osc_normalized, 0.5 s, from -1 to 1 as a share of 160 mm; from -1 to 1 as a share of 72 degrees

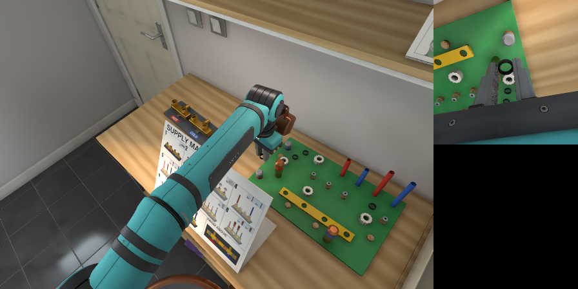R 632 156 148, 0 -1 -100, 0 100 -1, 20. Base. Camera 269 -177 833, 32 54 -78, 76 -64 -13

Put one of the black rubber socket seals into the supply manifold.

[-0.041, 0.703, 0.005, 0.000, 0.000, 0.000, 0.81, 0.000, 0.000, 0.000]
